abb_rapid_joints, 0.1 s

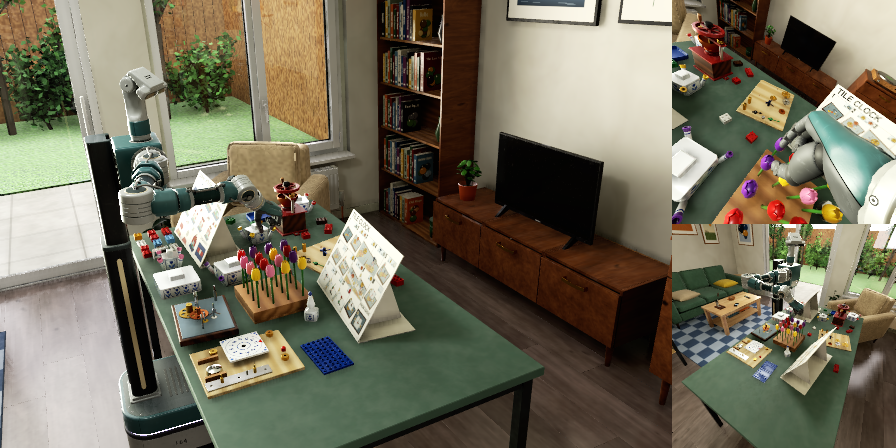R joints 88 107 -91 118 109 -50 -8, 383 -369 1007, -5 26 -96, 96 27 2, 12, tips 15 28 125, 15 66 126, 6 44 74, -10 40 66, -22 39 60. Torso joints 705. Base. Camera -90 -2203 1787, 34 86 -38, 92 -38 -4
MoveAbsJ [87.8,107.2,-91.1,117.8,109.0,-50.4,-7.9], vmax, fine, tool0;
g_MoveTo 12.2;
Set_thumb [15.3,27.6,124.5];
Set_index [15.5,66.2,125.9];
Set_middle [6.5,43.6,74.2];
Set_ring [-10.0,40.0,65.9];
Set_little [-21.7,38.9,59.5];
Set_torso [704.9];
Set_base [0.0,0.0,0.0];

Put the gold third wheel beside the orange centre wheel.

MoveAbsJ [85.4,98.5,-88.7,116.3,97.0,-46.8,11.3], vmax, fine, tool0;
g_MoveTo 12.1;
Set_thumb [15.5,27.6,124.5];
Set_index [15.4,66.4,125.9];
Set_middle [6.4,43.5,74.3];
Set_ring [-10.1,40.8,65.1];
Set_little [-21.0,39.8,58.9];
Set_base [-0.2,-0.1,0.0];
